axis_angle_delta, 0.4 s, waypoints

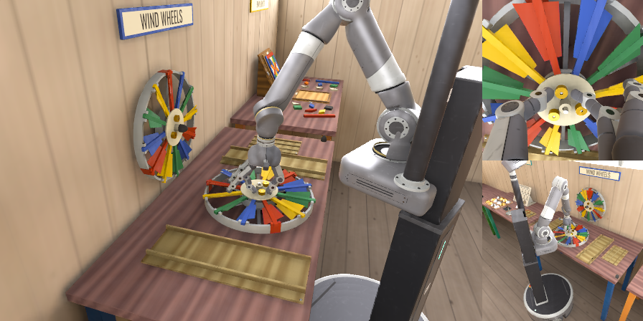R 380 272 883, 2 1 -100, 75 66 3, 31, tips 0 -28 175, 30 113 167, 0 26 178, -30 115 165. Base. Camera -291 1060 1520, 63 -63 -46, -70 -71 2

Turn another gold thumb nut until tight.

position: 0.0 -0.1 -0.1; rotation: -0.01 0.01 1.00 39.2; gripper: 3.1; thumb: 0.0 0.0 0.0; index: 0.0 1.2 -1.0; middle: 0.0 -0.1 0.0; ring: 0.0 0.9 -0.8
base: 0.0 0.0 0.0
